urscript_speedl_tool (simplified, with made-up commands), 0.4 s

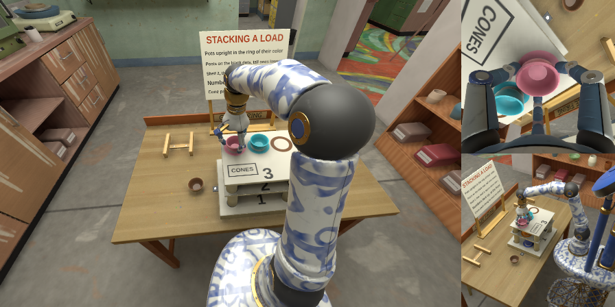R 17 483 479, -1 100 1, -36 -1 93, 64, tips 0 -40 146, 35 19 147, -35 19 147. Base. Head -6 49. Camera 738, 0 75 66, 100 0 0

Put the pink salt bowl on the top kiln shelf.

speedl(in_tool([0.005, 0.000, -0.048, 0.00, 0.00, -0.04]), a=5)
rq_move(107)
set_thumb([0.000, -0.032, 0.000])
set_index([0.028, 0.018, 0.001])
set_middle([-0.028, 0.018, 0.001])
set_base([0.000, 0.000, 0.000])
set_head([0.00, 0.00])
